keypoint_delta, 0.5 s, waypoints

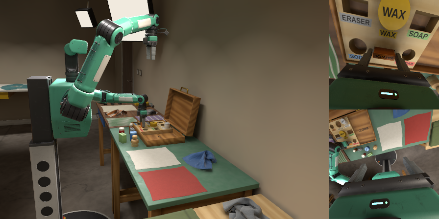R -81 43 1478, 0 100 0, 29 0 -96, 110. L -163 587 1896, 0 100 0, 36 0 -93, 68. Base. Camera 648, 1 24 97, 100 -3 0

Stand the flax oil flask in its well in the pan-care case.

L494447494494500503507500497 B500500500
